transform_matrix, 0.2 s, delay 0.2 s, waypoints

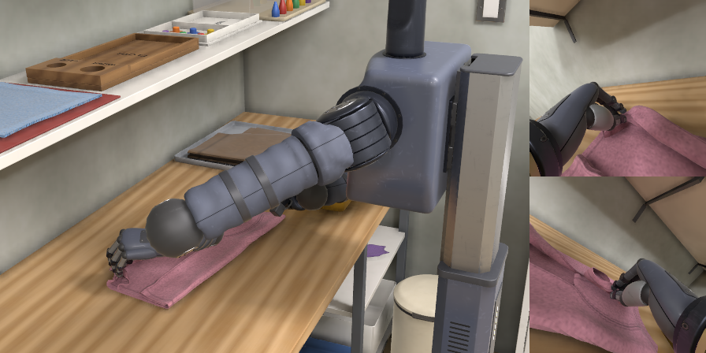R 470 -83 43, 62 -2 -79, 78 -12 62, 0, tips 15 40 125, 21 53 126, 4 49 125, -12 47 121, -27 49 109. L 584 228 42, 61 -2 -79, -66 -57 -49, 0, tips 17 -39 126, 24 -53 126, 5 -53 126, -13 -47 122, -28 -49 109. Base. Camera -294 1288 798, 41 -83 -39, -90 -44 -2
right matrix: 0.106 0.780 0.617 0.470 0.993 -0.116 -0.025 -0.083 0.052 0.615 -0.786 0.043; gripper: 0.000; thumb: 0.015 0.040 0.125; index: 0.021 0.053 0.126; middle: 0.004 0.049 0.125; ring: -0.012 0.047 0.121; little: -0.027 0.049 0.109
left matrix: 0.438 -0.658 0.613 0.584 -0.823 -0.568 -0.022 0.228 0.363 -0.495 -0.790 0.042; gripper: 0.000; thumb: 0.017 -0.039 0.126; index: 0.024 -0.053 0.126; middle: 0.005 -0.053 0.126; ring: -0.013 -0.047 0.122; little: -0.028 -0.049 0.109
base: 0.000 0.000 0.000

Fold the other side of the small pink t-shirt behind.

right matrix: 0.108 0.782 0.614 0.468 0.993 -0.119 -0.022 -0.084 0.056 0.611 -0.789 0.043; thumb: 0.021 0.082 0.102; index: 0.018 0.026 0.114; middle: 0.005 0.039 0.120; ring: -0.012 0.047 0.122
left matrix: 0.438 -0.657 0.613 0.585 -0.822 -0.568 -0.022 0.228 0.363 -0.495 -0.790 0.041; thumb: 0.017 -0.064 0.115; index: 0.020 -0.038 0.120; middle: 0.005 -0.046 0.123
